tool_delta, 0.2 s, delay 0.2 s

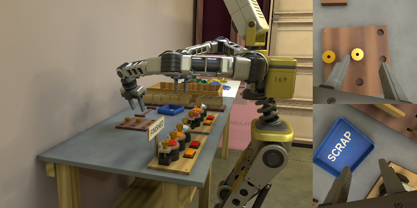R 143 291 1621, 0 100 0, 93 0 36, 46. L -88 326 1341, 25 90 35, 81 0 -58, 50. Base. Camera 417, 0 22 97, 100 0 0

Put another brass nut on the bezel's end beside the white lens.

R500500500 L484466506517507468500 B500500500
